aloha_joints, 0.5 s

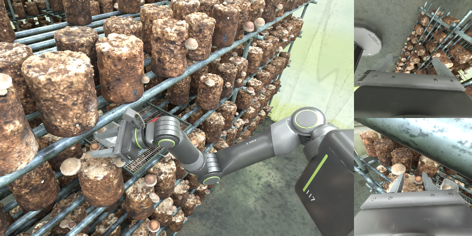R joints 54 9 97 -12 -86 4, 739 -237 1369, 89 -23 -39, -14 -96 24, 50. L joints 41 23 75 -133 103 -102, 639 248 1095, 15 -41 -90, 89 -35 30, 110. Torso joints 901. Camera 618 259 1850, -15 -77 -61, -99 14 7
[0.712, 0.398, 1.312, -2.322, 1.800, -1.775, 1.00, 0.939, 0.161, 1.694, -0.213, -1.505, 0.068, 0.45, 0.901]

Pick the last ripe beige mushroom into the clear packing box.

[0.711, 0.398, 1.316, -2.321, 1.801, -1.773, 1.00, 1.093, 0.041, 1.476, -0.271, -1.650, 0.156, 0.45, 0.901]
